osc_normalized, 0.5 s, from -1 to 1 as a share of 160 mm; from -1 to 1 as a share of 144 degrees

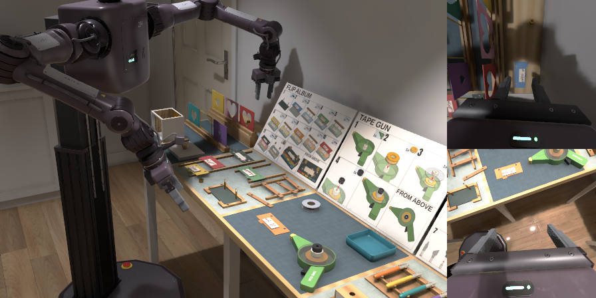R 419 -332 146, 44 25 -86, 50 -86 0, 110. L 430 553 185, -13 15 -98, 76 65 0, 44. Camera 899 -1436 771, -29 88 -38, 95 31 0

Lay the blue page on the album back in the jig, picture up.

[0.000, 0.000, 0.000, 0.000, 0.000, 0.000, -1.00, -0.002, 0.028, -0.587, -0.007, -0.005, 0.026, 0.19]
